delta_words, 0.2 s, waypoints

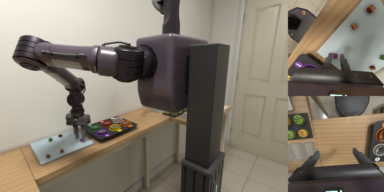R 25 300 1151, 0 100 0, -70 0 -71, 110. L -351 400 774, 0 100 0, -99 0 12, 26. Base. Camera 442, 0 23 97, 100 2 0

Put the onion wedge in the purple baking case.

R right 0 tipaway 0 L right 1 down 12 tipaway 0 close 3 B500500500
